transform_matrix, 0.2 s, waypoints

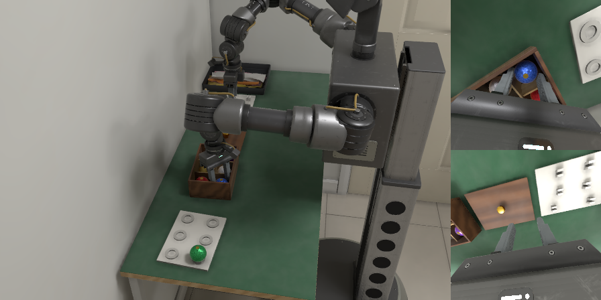R 496 -270 153, 0 0 -100, 2 -100 0, 45. L 461 113 55, -10 9 -99, 65 76 0, 47. Base. Camera 140 1292 1120, 19 -77 -61, -98 -22 -4
right matrix: 1.000 0.015 0.004 0.496 0.015 -1.000 0.000 -0.270 0.004 0.000 -1.000 0.153; gripper: 0.045
left matrix: -0.752 0.651 -0.104 0.461 0.645 0.759 0.089 0.113 0.137 -0.001 -0.991 0.055; gripper: 0.047
base: 0.000 0.000 0.000

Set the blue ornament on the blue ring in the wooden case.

right matrix: 1.000 0.015 0.004 0.496 0.015 -1.000 -0.001 -0.270 0.004 0.001 -1.000 0.153
left matrix: -0.752 0.651 -0.104 0.460 0.645 0.759 0.088 0.113 0.136 0.000 -0.991 0.057
